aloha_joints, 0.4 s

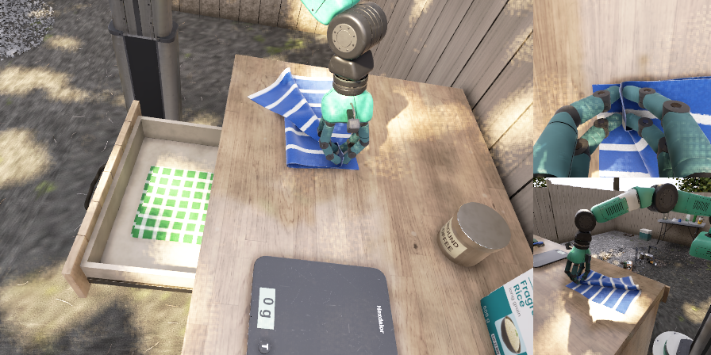R joints -51 76 37 0 54 139, 519 575 317, 14 18 -97, 5 -98 -17, 0, tips 18 -8 147, 18 8 147, -18 9 147, -18 -7 147. Torso joints 914. Camera 1038 372 863, -62 8 -78, -5 99 14
[-0.897, 1.327, 0.642, -0.001, 0.943, 2.429, 0.00, 0.018, -0.008, 0.147, 0.018, 0.008, 0.147, -0.018, 0.009, 0.147, -0.018, -0.007, 0.147, 0.914]

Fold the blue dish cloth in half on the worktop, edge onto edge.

[-0.897, 1.328, 0.642, 0.000, 0.944, 2.429, 0.32, 0.018, -0.028, 0.147, 0.018, 0.028, 0.146, -0.018, 0.028, 0.147, -0.018, -0.029, 0.147, 0.914]
